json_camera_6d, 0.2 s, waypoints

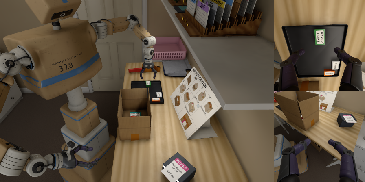R -201 291 796, 71 10 70, 58 48 -66, 50, tips 0 -33 146, 0 33 146. L 93 -114 1448, 2 79 61, 100 -2 -1, 84, tips 0 51 146, 0 -50 147. Base. Camera 872, -2 -80 -60
{"right": {"position": [-0.201, 0.291, 0.796], "rotation": [0.395, -0.874, -0.283, 0.583, 0.477, -0.658], "gripper": 0.050, "thumb": [0.000, -0.033, 0.146], "index": [0.000, 0.033, 0.146]}, "left": {"position": [0.093, -0.114, 1.448], "rotation": [-0.002, -0.609, 0.793, 1.000, -0.021, -0.013], "gripper": 0.084, "thumb": [0.000, 0.051, 0.146], "index": [0.000, -0.050, 0.147]}, "base": [0.000, 0.000, 0.000]}

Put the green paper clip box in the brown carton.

{"right": {"position": [-0.201, 0.291, 0.796], "rotation": [0.394, -0.874, -0.284, 0.583, 0.477, -0.658], "gripper": 0.049, "thumb": [0.000, -0.034, 0.146], "index": [0.000, 0.033, 0.147]}, "left": {"position": [0.094, -0.115, 1.451], "rotation": [-0.003, -0.632, 0.775, 1.000, -0.019, -0.012], "gripper": 0.085, "thumb": [0.000, 0.051, 0.146], "index": [0.000, -0.050, 0.147]}, "base": [0.000, 0.000, 0.000]}
